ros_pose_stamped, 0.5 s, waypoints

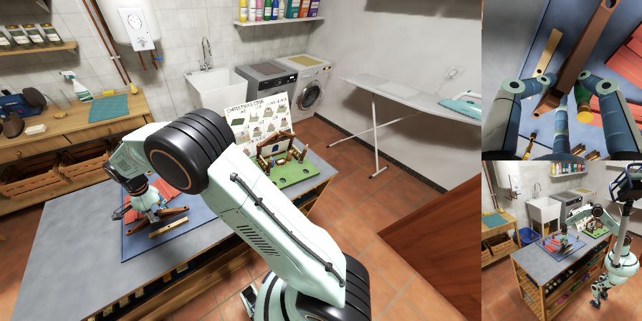R 438 325 84, -13 3 -99, 99 -3 -13, 15, tips 0 -16 146, 14 8 146, -13 7 146. Base. Camera 41 171 684, 60 -33 -73, -48 -87 0
pose: {position: {x: 0.4384, y: 0.3253, z: 0.0838}, orientation: {x: -0.718, y: -0.693, z: 0.039, w: 0.056}}
gripper: {position: 0.0154}
thumb: {thumb_x: 0.0000, thumb_y: -0.0160, thumb_z: 0.1456}
index: {index_x: 0.0141, index_y: 0.0075, index_z: 0.1459}
middle: {middle_x: -0.0132, middle_y: 0.0073, middle_z: 0.1457}
base: {forward: 0.0000, left: 0.0000, turn_left: 0.000}

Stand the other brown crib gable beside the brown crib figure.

pose: {position: {x: 0.4363, y: 0.3174, z: 0.1023}, orientation: {x: -0.718, y: -0.693, z: 0.040, w: 0.056}}
gripper: {position: 0.0006}
thumb: {thumb_x: 0.0000, thumb_y: -0.0035, thumb_z: 0.1391}
index: {index_x: -0.0038, index_y: -0.0024, index_z: 0.1349}
middle: {middle_x: 0.0038, middle_y: -0.0017, middle_z: 0.1357}
base: {forward: 0.0000, left: 0.0001, turn_left: 0.000}
